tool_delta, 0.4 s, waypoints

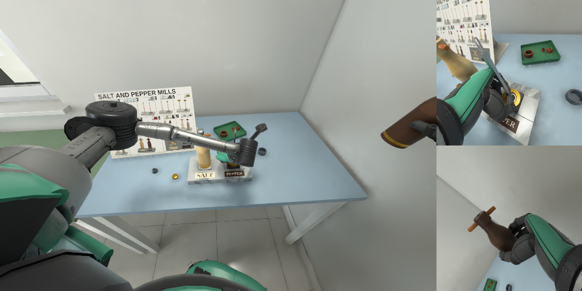R 414 178 239, -40 14 90, 91 0 41, 47, tips 15 14 124, 20 75 125, 4 75 125, -13 73 121, -28 90 109. L 51 463 399, 26 93 28, 73 0 -68, 3, tips 18 -33 106, 18 -58 108, 7 -45 63, -10 -43 56, -22 -42 51. Base. Head 21 40. Camera 530, -2 70 72, 100 3 0

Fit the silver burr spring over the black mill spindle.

R500500500500500500486t501518497i500489498m500494498r500499500l500500500 L496499505500500500497t500495497i501506497m500500500r500500500l500500500 B500500500 E496499
